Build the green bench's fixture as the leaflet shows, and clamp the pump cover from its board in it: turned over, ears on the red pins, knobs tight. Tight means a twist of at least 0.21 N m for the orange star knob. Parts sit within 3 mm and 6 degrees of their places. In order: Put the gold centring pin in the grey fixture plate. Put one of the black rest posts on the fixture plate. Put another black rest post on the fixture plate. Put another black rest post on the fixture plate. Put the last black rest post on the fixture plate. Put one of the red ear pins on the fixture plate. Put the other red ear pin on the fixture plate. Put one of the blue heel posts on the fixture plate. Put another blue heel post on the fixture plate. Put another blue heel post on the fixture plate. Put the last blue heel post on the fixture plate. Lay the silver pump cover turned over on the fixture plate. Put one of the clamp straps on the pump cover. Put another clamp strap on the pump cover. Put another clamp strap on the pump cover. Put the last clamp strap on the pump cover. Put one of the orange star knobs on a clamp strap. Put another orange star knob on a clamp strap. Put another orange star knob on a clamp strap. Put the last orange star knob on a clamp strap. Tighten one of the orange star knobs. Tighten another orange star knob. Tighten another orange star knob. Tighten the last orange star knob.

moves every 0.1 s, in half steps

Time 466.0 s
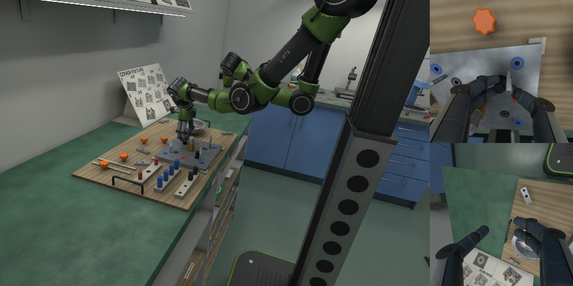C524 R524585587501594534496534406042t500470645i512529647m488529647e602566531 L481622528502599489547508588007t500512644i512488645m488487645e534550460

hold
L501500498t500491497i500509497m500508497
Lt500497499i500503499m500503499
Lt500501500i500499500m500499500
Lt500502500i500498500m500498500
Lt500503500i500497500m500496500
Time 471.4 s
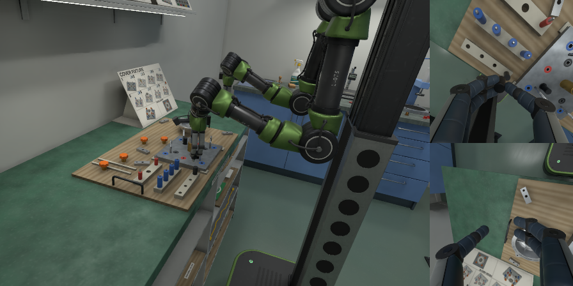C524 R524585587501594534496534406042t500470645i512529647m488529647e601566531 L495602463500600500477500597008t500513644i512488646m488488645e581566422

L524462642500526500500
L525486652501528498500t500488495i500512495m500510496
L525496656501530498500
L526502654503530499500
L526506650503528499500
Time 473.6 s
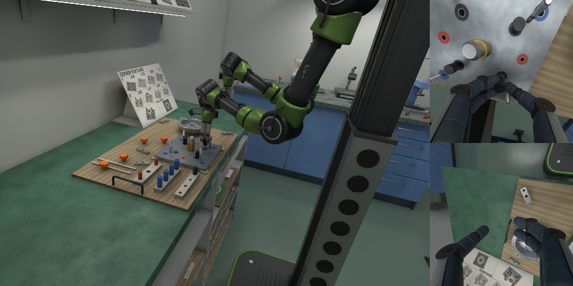C524 R524585587501594534496534406042t500470645i512529647m488529647e601566531 L504617520503600495514505599007t500513644i512488645m488489645e558564441

L502510501495500497500
L503512499
L503512499
L502512497
L501514498
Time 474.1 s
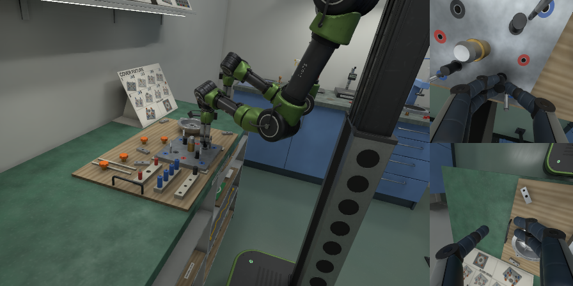C524 R524585587501594534496534406042t500470645i512529647m488529647e601566531 L504620520504600492514507599007t500513644i512488645m488489645e557563443

L501514498
L501510498
hold
hold
hold
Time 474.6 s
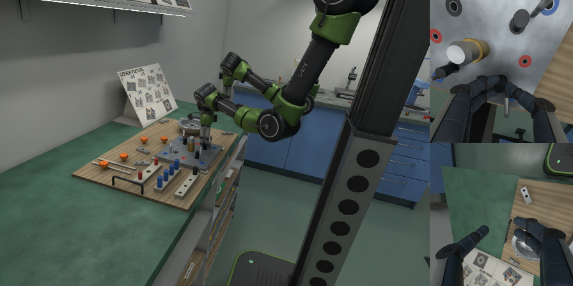C524 R524585587501594534496534406042t500470645i512529647m488529647e601566531 L504622520504600492514507599007t500513644i512488645m488489645e557563443

hold
Lt500494498i500506498m500505498
Lt500500501i500501500m500501500
Lt500502500i500499500m500498500
Lt500503500i500497500m500497500
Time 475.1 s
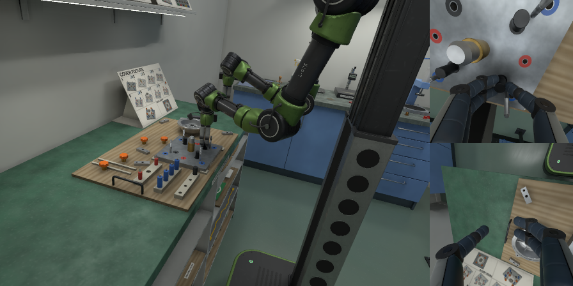C524 R524585587501594534496534406042t500470645i512529647m488529647e601566531 L504622520504600493514507599010t500515645i512487646m488488645e557563443

Lt500503499i500496500m500496500
hold
Li500498500
hold
L503500499t500502501i500498500m500498500
Lt500503501i500497500m500497501
L503488499m500497501
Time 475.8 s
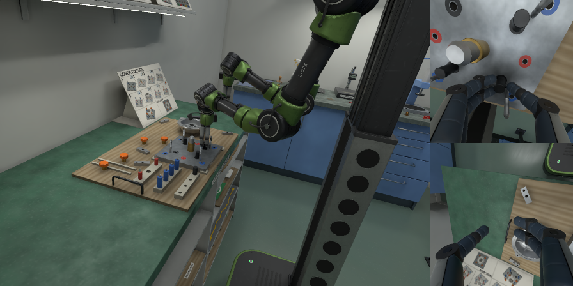C524 R524585587501594534496534406042t500470645i512529647m488529647e601566531 L504622520504600492514507599019t500518644i512483646m488483645e557563442

L501468498t500502501i500498501m500497501
L500444488500496500500
L496422466500490500500t500501501
L492424432502482501500t500504500i500496500m500496500
L486442394503470504500
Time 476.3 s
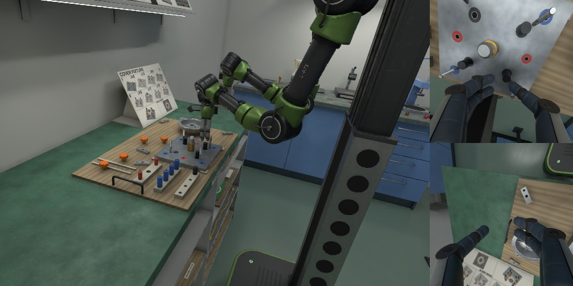C524 R524585587501594534496534406042t500470645i512529647m488529647e601566531 L503610516504600493509506599024t500521646i512480647m488480646e559564440

L485470363504462505500i500497500
L484486349504458505500
L482496348504458505500
L482504352503458504500
L482514360503458504500
